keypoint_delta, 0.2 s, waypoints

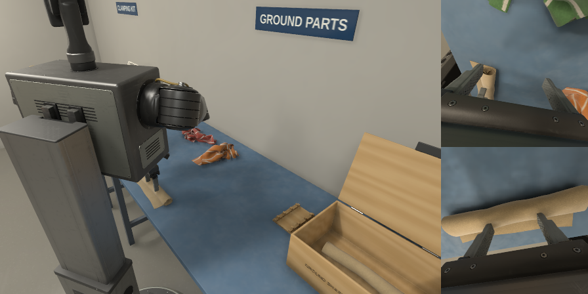R -328 761 999, 0 100 0, 61 0 -79, 80. L -397 718 1218, 26 91 -33, 79 0 62, 110. Base. Camera 803, -1 49 87, 100 1 0

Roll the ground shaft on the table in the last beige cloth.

R495504496500501500500501500 L500500500 B500500500
